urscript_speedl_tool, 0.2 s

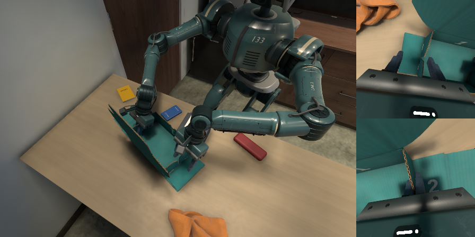R -190 717 443, -28 92 -28, -69 2 73, 3. L 11 638 271, -25 94 -25, -67 1 74, 64. Base. Camera 734, -1 81 59, 100 1 0

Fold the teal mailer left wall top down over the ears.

speedl(in_tool([0.000, 0.000, 0.000, 0.00, 0.00, 0.00]), a=5) # right
rq_move(255) # right
speedl(in_tool([-0.009, 0.105, 0.143, -0.01, 0.13, -0.03]), a=5) # left
rq_move(190) # left
set_base([0.000, 0.000, 0.00])
